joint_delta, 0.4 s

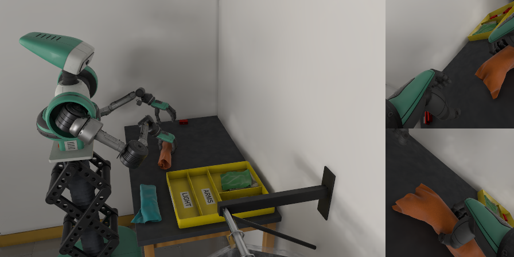R joints 55 17 -84 99 16 -84 83, 441 57 50, 3 1 -100, 100 -1 3, 34, tips 19 12 124, 21 65 125, 4 57 127, -13 56 123, -28 56 109. L joints -3 26 11 120 45 -67 -17, 462 272 122, 22 -9 -97, -90 37 -23, 66, tips 15 -6 124, 21 -88 125, 4 -88 125, -12 -88 122, -27 -90 109. Torso joints 346. Base. Camera 246 -1619 1069, 17 87 -47, 98 -20 -3

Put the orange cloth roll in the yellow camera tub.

R519570528575536500458485t497524497i500491497m501490495r501494498l501498499 L499500500501500500500501t500500500i500500500r500500500 B500500500
